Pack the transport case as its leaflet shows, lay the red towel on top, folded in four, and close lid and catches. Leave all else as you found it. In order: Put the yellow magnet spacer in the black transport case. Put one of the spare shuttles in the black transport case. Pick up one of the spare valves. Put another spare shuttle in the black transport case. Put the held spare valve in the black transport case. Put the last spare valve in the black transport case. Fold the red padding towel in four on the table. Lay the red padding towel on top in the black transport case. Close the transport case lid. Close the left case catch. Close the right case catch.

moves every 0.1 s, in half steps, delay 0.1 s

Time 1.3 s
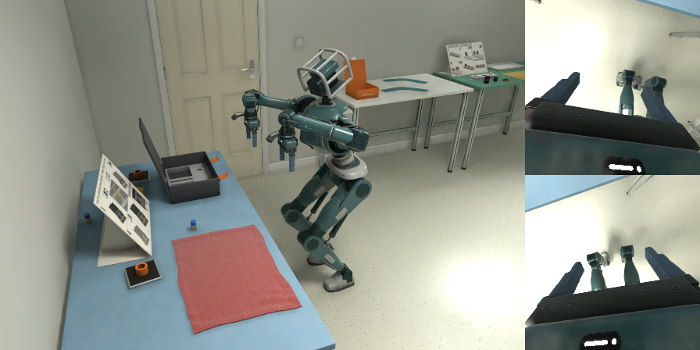C528 R477709743500600501473499596110e478670816 L518697647499600501472499596110e587659622

hold
R500496500 L500496500
R500486500e500486500 L500486500e500486500
R500472500e500472500 L500474500e500472500
R500462500e500460500 L500462500e500460500
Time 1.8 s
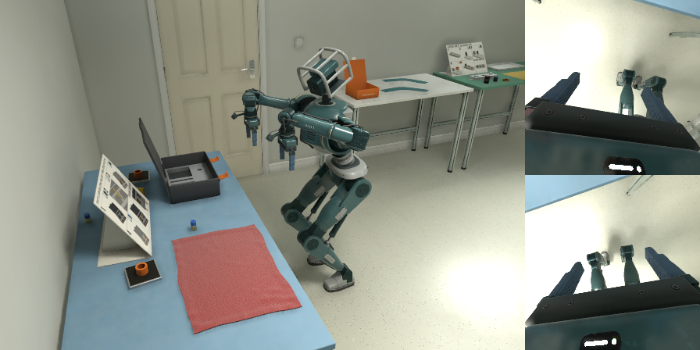C528 R477707743500600501473499596110e478669816 L518694647499600501472499596110e587658622

R500452500e500456500 L500452500e500456500
R500446500e502452499 L500444500e498452501
R500450500e500454500 L500450500e498454501
R500454500e500454500 L500454500e500456500
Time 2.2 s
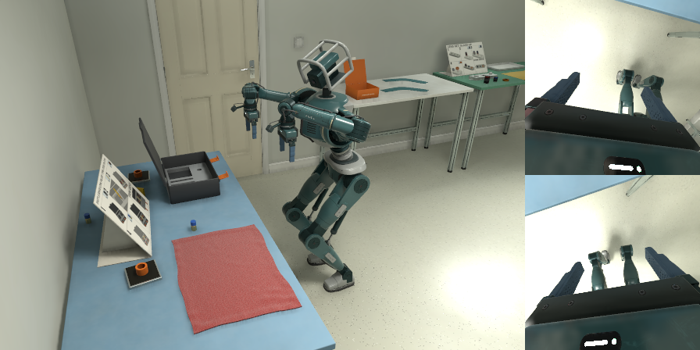C528 R477696743500600501472499596110e478660816 L518684647499600501472499596110e586649622

R500456500e500456500 L500458500e500456500
R500458500e500456500 L500458500e500456500
R500460500e500458500 L500458500e500456500
R500458500e500458500 L500456500e500456500
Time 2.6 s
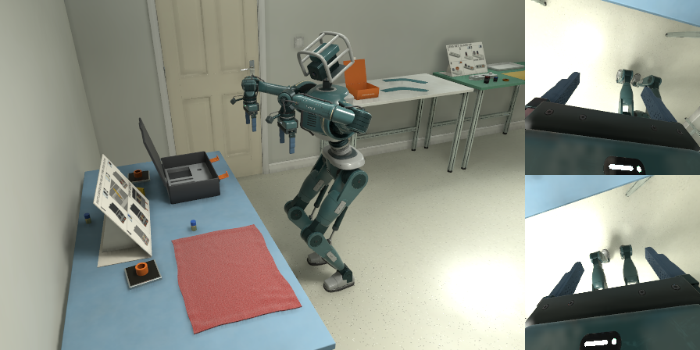C528 R477687743500600501472499596110e478650816 L518674647499600501472499596110e586639622

R500456500e500456500 L500456500e500456500
R500456500e500456500 L500456500e500456500
R500458500e500458500 L500458500e500458500
R500458500e500458500 L500460500e500460500
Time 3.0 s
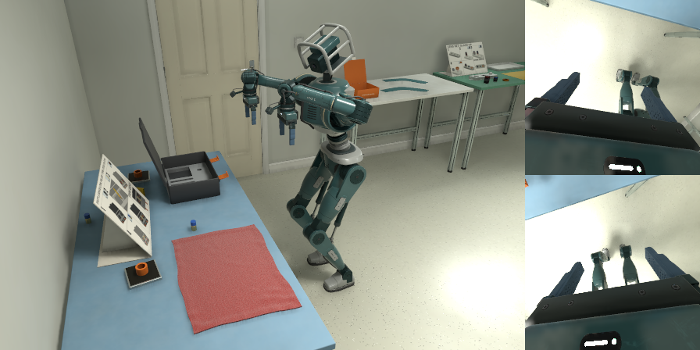C528 R477677743500600501473499596110e478641816 L518665647499600501472499596110e586630622

R500462500e500460500 L500464500e500462500
R500474500e499466503 L500474500e501466497
R500488500 L500488500e501480497
hold
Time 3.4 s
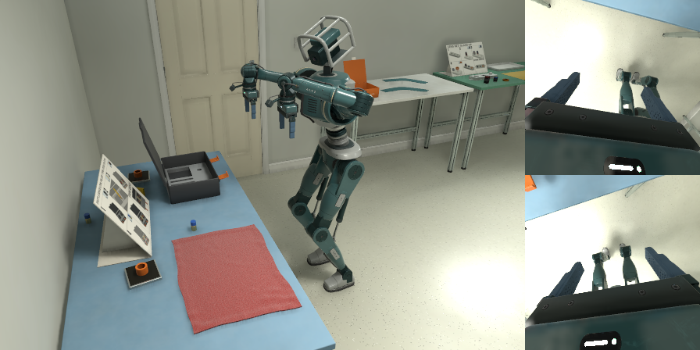C528 R477671743500600501473499596110e478633816 L518658647499600501472499596110e586622622

hold
hold
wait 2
R500500500 B500499501
B500497503
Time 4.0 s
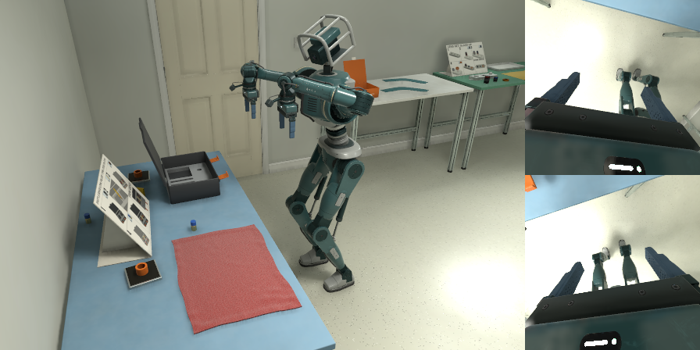C528 R477671743500600501473499596110e478632816 L518658648499600501472499596110e587621621

B499495505
B499493508
B499491510
B499488513
